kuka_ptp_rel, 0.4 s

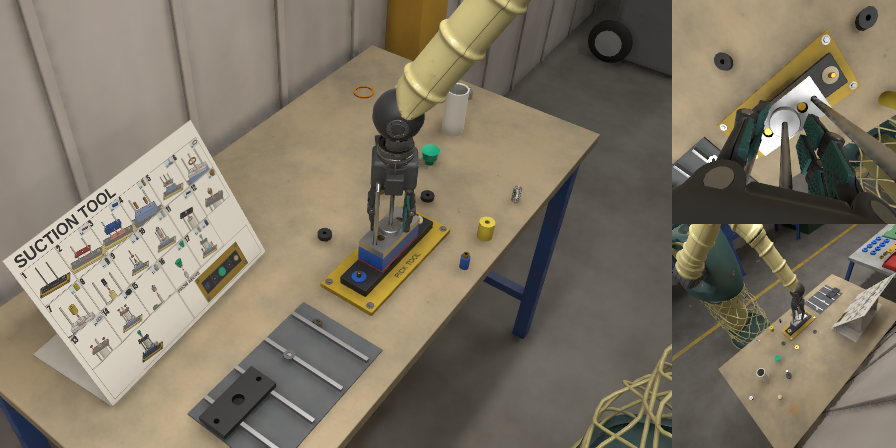R joints 133 -13 10 101 3 -31 88, 735 -29 116, 0 0 -100, -96 -28 0, 47. Torso joints 630. Base. Camera 501 951 1058, 24 -68 -69, -94 -34 1

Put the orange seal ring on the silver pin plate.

PTP_REL {A1 7.36, A2 0.95, A3 0.94, A4 0.33, A5 0.79, A6 -7.01, A7 -0.64}
